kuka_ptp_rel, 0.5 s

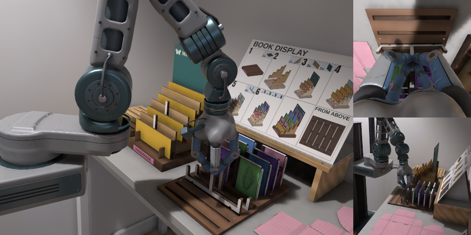R joints 31 -7 1 142 -5 31 -76, 462 -171 101, 13 2 -99, 58 81 10, 7, tips 0 -12 156, 13 0 157, 0 14 157, -13 0 157. Torso joints 592. Base. Camera 2 -690 492, 50 79 -36, 86 -51 8

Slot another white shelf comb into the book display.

PTP_REL {A1 -5.55, A2 -1.24, A3 -16.69, A4 -5.24, A5 -0.32, A6 21.61, A7 8.64}
GRIP(0.0)
SET_middle({middle_x 0.0, middle_y -0.5, middle_z -1.0})
